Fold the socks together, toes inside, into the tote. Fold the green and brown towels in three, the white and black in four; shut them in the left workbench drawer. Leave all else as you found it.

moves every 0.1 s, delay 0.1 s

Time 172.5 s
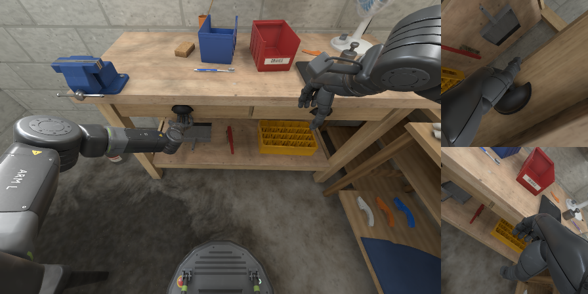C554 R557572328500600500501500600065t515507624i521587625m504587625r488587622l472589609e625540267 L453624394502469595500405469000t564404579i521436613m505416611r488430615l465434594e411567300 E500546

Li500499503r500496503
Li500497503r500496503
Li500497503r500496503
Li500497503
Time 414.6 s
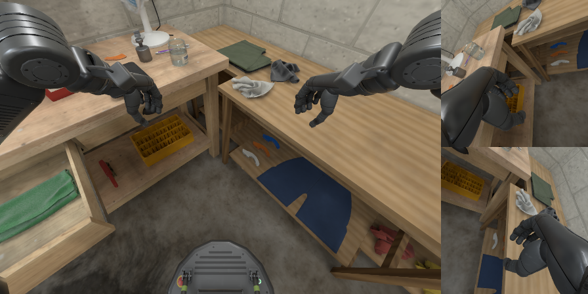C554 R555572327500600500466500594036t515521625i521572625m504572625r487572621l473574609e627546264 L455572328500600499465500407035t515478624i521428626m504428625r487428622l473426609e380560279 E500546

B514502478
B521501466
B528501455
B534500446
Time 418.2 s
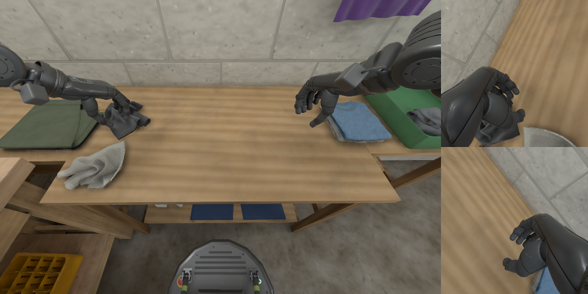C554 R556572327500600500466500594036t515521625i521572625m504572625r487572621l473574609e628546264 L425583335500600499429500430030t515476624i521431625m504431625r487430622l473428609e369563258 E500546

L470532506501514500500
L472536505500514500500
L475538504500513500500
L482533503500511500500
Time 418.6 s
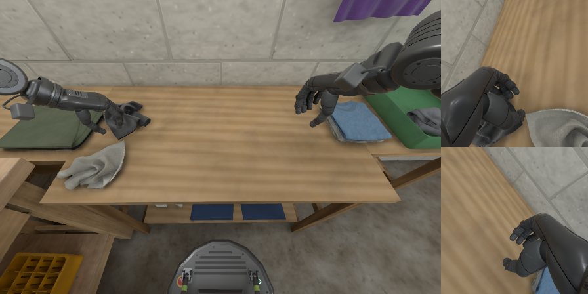C554 R556572327500600500466500594036t515521625i521572625m504572625r487572621l473574609e628546264 L413595337500600500416500445030t515476624i521431625m504431625r487430622l473428609e369566256 E500546

L488525502500508501500
L495513501500505501500
hold
L500500499
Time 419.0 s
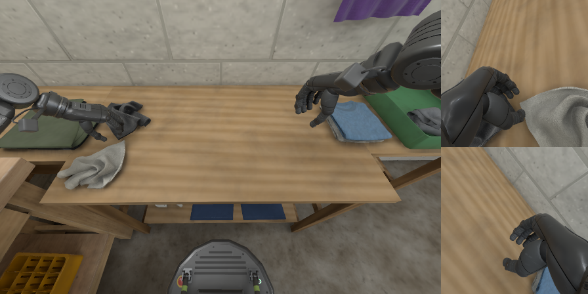C554 R556572327500600500466500594036t515521625i521572625m504572625r487572621l473574609e629546264 L408605338500600499410500455030t515476624i521431625m504431625r487430622l473428609e370569256 E500546

hold
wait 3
L502498499
hold
hold
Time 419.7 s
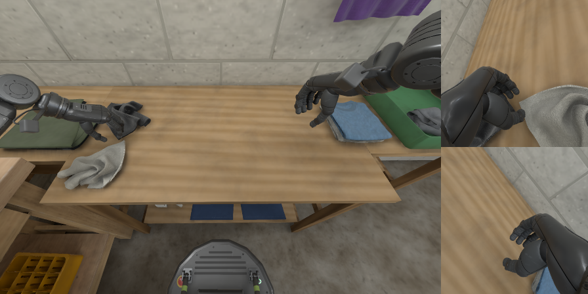C554 R556572327500600500466500594036t515521625i521572625m504572625r487572621l473574609e628546264 L407606338500600499410499456030t515476624i521431625m504431625r487430622l473428609e370569257 E500546

hold
L500504498e498497497
L500511497
L499520495501500500500
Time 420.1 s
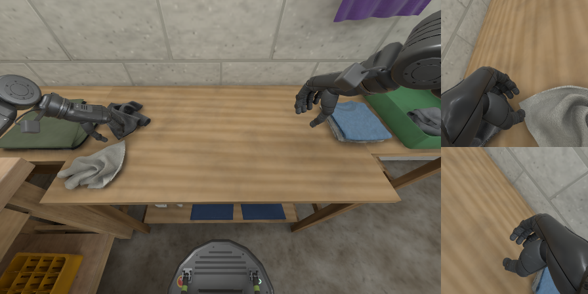C554 R556572327500600500466500594036t515521625i521572625m504572625r487572621l473574609e628546264 L408607338500600499410499456030t515476624i521431625m504431625r487430622l473428609e370569256 E500546

L499524495
L499522495
L500516497
L500508498
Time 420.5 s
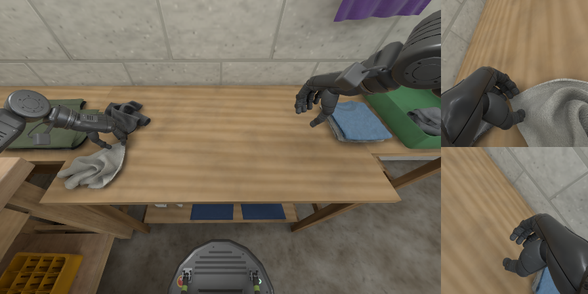C554 R556572327500600500466500594036t515521625i521572625m504572625r487572621l473574609e629546264 L407615337500600500410500456030t515476624i521431625m504431625r487430622l473428609e369570254 E500546

hold
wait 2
L501499499
L501501499
L501502499
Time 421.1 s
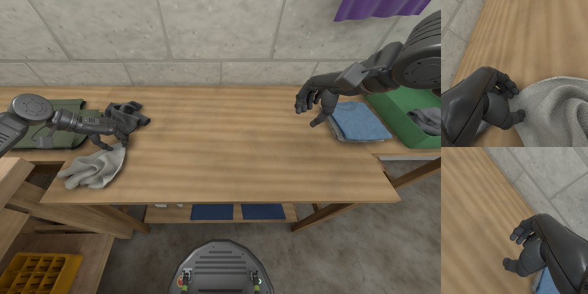C554 R556572327500600500466500594036t515521625i521572625m504572625r487572621l473574609e628546264 L407617337500600500410500456030t515476624i521431625m504431625r487430622l473428609e369570253 E500546

L500502499
L500502499
L500502499
hold
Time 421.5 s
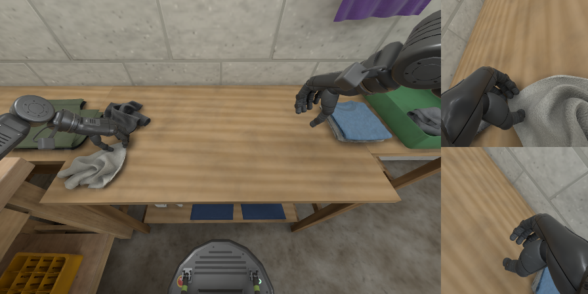C554 R556572327500600500466500594036t515521625i521572625m504572625r487572621l473574609e628546264 L407618337500600500410500456030t515476624i521431625m504431625r487430622l473428609e369571253 E500546

Lm500499501
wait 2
L500502499t500496500i500504500m500505500r500506500l500505500
hold
Lm500505500r500506500l500505500
Lt500496500i500504500m500505500r500506500l500505500
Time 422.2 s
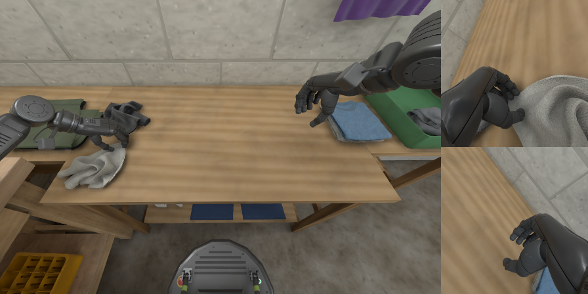C554 R556572327500600500466500594036t515521625i521572625m504572625r487572621l473574609e628546264 L407618337500600501410500456024t515473624i521434625m504435625r487436622l473432609e369571254 E500546

Lt500496500i500504500m500505500r500506500l500505500
Lt500496500i500504500m500505500r500506500l500505500
Lt500495500i500504500m500505500r500506500l500505500
Lt500495500i500504500m500504500r500506500l500505500
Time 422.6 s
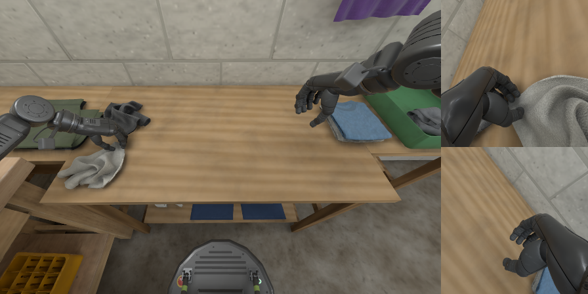C554 R556572327500600500466500594036t515521625i521572625m504572625r487572621l473574609e628546264 L407618337500600501410500456017t515471624i521437625m504441625r487442622l472438609e369571254 E500546

Lt500495500i500505500m500504500r500506500l500505500
Lt500494500i500505500m500504500r500506500l500505500
Lt500494500i500505500m500504500r500506499l500505500
Lt500494500i500506500m500505500l500505500
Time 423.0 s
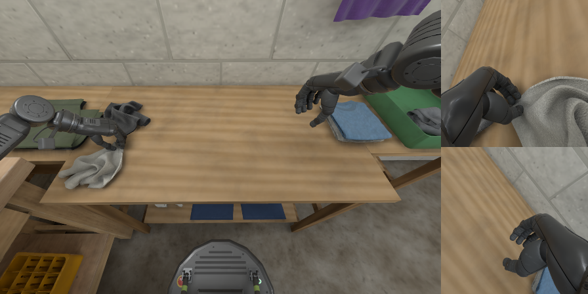C554 R556572327500600500466500594036t515521625i521572625m504572625r487572621l473574609e628546264 L407618337500600501410500456007t515466625i521442626m504446625r487450622l472444609e369571254 E500546

L499502498t500494500i500506500m500505500l500505500
Li500507499m500505500l500505500
Lt500497499i500508498m500506499
L500502499t501489497i500507498m500503498
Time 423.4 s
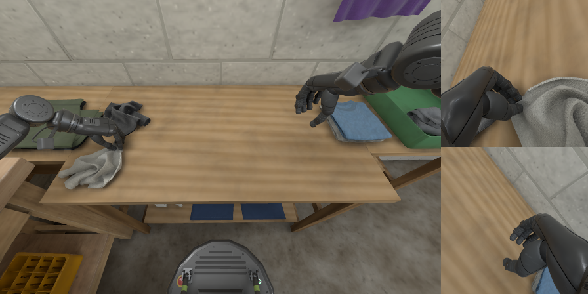C554 R556572327500600500466500594036t515521625i521572625m504572625r487572621l473574609e628546264 L407618337500600501410500456003t514464626i521445627m504448626r487453621l472450609e369571253 E500546

Lt502478493i499512496m501506497
Lt504468487i498516493m501508495
Lt504465485i498518492m501509495
L499502499i499519492
hold
L499502498m500510495
Lt505466485
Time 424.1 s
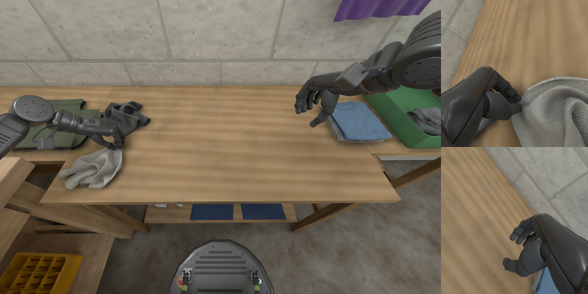C554 R556572327500600500466500594036t515521625i521572625m504572625r487572621l473574609e628546264 L407618337500600501410500456001t513463626i518446626m504448626r487453621l472451609e369571253 E500546

L498502498
hold
L498503499500499500500
L498502499
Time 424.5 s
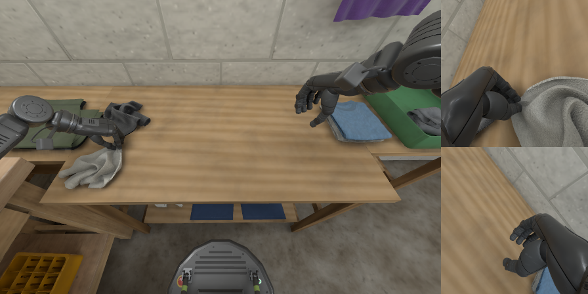C554 R556572327500600500466500594036t515521625i521572625m504572625r487572621l473574609e628546264 L407618336500600501410500456001t513463625i517446626m503448626r487453621l472451609e369571253 E500546

L497502498
hold
hold
L498503498
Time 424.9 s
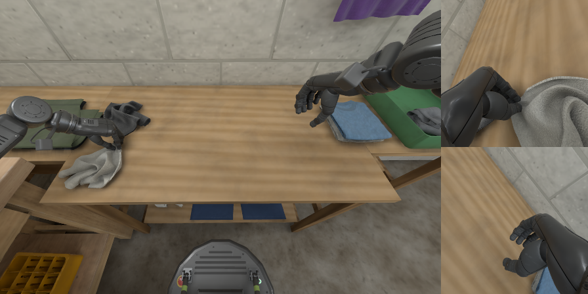C554 R556572327500600500466500594036t515521625i521572625m504572625r487572621l473574609e628546264 L406618336500600501411501455001t513463625i517446626m503448626r487453621l472451609e368570252 E500546

hold
L497502498
hold
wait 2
L501492497
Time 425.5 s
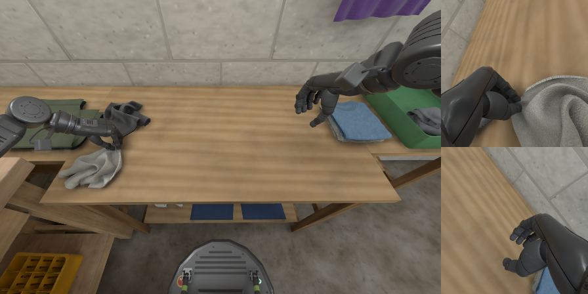C554 R556572327500600500466500594036t515521625i521572625m504572625r487572621l473574609e628546264 L406618336500600501411501455001t513463625i517446626m503448626r487453621l472451609e368570252 E500546

L502483494499499500500
L505470492499497500500
L509462492499496500500
L512457494500495501500
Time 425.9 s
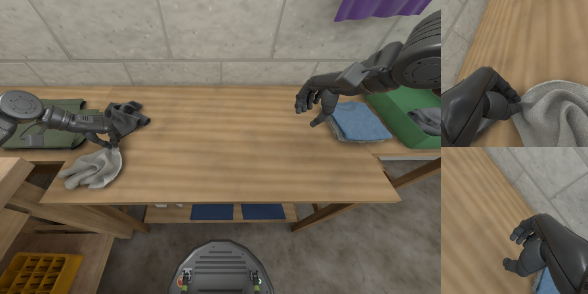C554 R556572327500600500466500594036t515521625i521572625m504572625r487572621l473574609e629546264 L407611334500600500412500453001t513463625i517446626m502448626r487453621l472451609e368568251 E500546

L514457497500494500500
R501499499 L516457499500492500500
L517457501500491500500
L520457501500491500500
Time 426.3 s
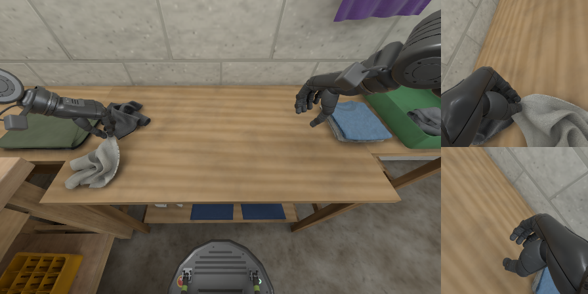C554 R556572327500600500466500594036t515521625i521572625m504572625r487572621l473574609e628546264 L412595333500600500416500446001t512463625i517446626m502448626r487453621l472451609e367564251 E500546

L522458501499491500500
L524459501500491500500
L524461502500491500500
L526463502500491500500e508492522
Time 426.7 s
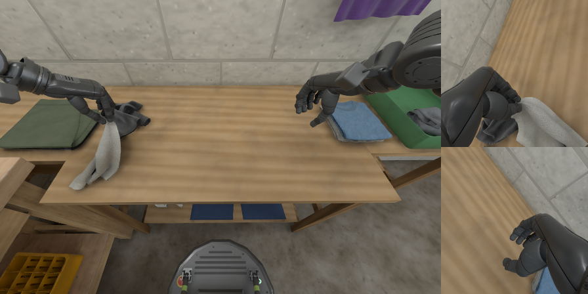C554 R556571327500600500466500594036t515521625i521572625m504572625r487572621l473574609e628546264 L420579334500600499423499436001t512463625i517447626m502448626r487453621l472451609e368562257 E500546

L527465502500491500500
L528467502502491500500
L529469502504492499500
L530470503506493499500
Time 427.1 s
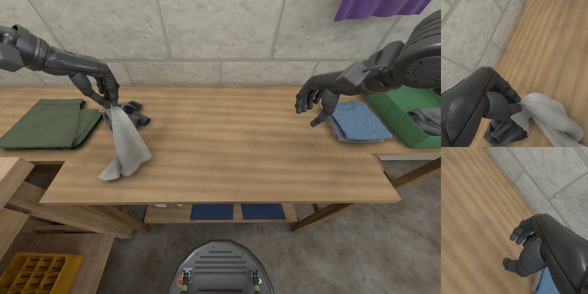C554 R556571327500600500466500594036t515521625i521572625m504572625r487572621l473574609e628546263 L431566335500600501432500427001t512463625i517447626m502448626r487453621l472451609e372559266 E500546

L531472504506494499500
L533473505506494499500
L535474506506494499500
L536475507507494499500
